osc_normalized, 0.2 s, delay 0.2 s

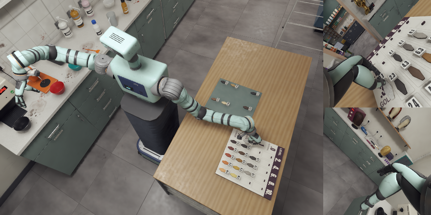R 440 -345 1429, 0 0 -100, 100 0 0, 81, tips 13 -10 103, 18 89 104, 3 90 105. L -33 752 951, 1 -6 -100, 2 -100 6, 7, tips 12 -25 105, 13 -50 106, 6 -38 53. Base. Camera 553 592 2213, -39 -33 -86, -48 87 -12

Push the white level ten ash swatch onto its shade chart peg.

[0.003, 0.001, -0.001, 0.000, 0.000, 0.000, -1.00, 0.000, 0.000, 0.000, 0.000, 0.000, 0.000, 0.000, 0.000, 0.000, 0.336, 0.108, -0.002, 0.002, -0.003, -0.006, 1.00, 0.000, 0.000, 0.000, 0.000, 0.000, 0.000, 0.000, 0.000, 0.000, 0.000, 0.000, 0.000]
